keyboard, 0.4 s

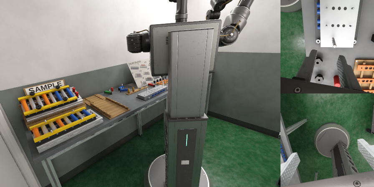R 521 103 1123, 0 100 0, 77 0 -64, 110. L 219 396 1353, 0 100 -1, -52 1 86, 39. Base. Camera 525, -3 38 93, 100 7 0

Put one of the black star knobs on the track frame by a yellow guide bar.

B 34 -2 -7.7
